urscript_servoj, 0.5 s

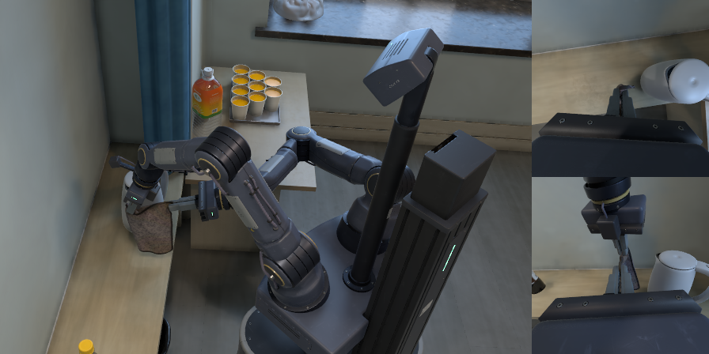R joints 6 101 72 110 8 -59 74, 442 253 238, 63 75 -21, 77 -64 0, 2. L joints 0 24 -9 100 142 -40 47, 520 335 223, 29 18 -94, 53 -85 0, 3. Torso joints 171. Camera -473 954 1403, 48 -56 -67, -71 -70 9
servoj([0.1052, 1.7631, 1.2635, 1.9116, 0.1320, -1.0354, 1.2981]) # right
rq_move(250) # right
servoj([-0.0041, 0.4201, -0.1630, 1.7411, 2.4867, -0.6941, 0.8179]) # left
rq_move(247) # left
set_torso([0.171])

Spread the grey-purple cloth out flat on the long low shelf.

servoj([0.1057, 1.7634, 1.2635, 1.9128, 0.1306, -1.0366, 1.2986]) # right
rq_move(255) # right
servoj([-0.0057, 0.4212, -0.1646, 1.7407, 2.4844, -0.6939, 0.8223]) # left
rq_move(254) # left
